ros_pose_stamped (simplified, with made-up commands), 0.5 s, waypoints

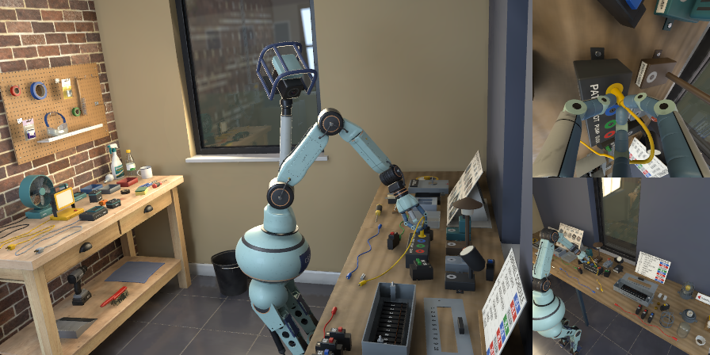R 553 80 98, 48 -21 -85, 77 -36 52, 10, tips 0 -17 147, 12 6 144, -7 5 143. Base. Camera 695 -1974 908, -35 90 -26, 94 34 -10
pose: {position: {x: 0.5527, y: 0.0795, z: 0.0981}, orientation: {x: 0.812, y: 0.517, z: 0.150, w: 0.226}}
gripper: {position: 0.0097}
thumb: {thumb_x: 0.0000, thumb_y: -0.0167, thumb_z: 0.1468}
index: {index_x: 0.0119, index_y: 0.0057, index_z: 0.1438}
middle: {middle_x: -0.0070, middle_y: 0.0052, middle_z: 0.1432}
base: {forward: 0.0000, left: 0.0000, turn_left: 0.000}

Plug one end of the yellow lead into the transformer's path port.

pose: {position: {x: 0.5527, y: 0.0795, z: 0.1001}, orientation: {x: 0.812, y: 0.516, z: 0.150, w: 0.226}}
gripper: {position: 0.0000}
thumb: {thumb_x: 0.0000, thumb_y: -0.0171, thumb_z: 0.1465}
index: {index_x: 0.0059, index_y: 0.0037, index_z: 0.1409}
middle: {middle_x: -0.0010, middle_y: 0.0021, middle_z: 0.1405}
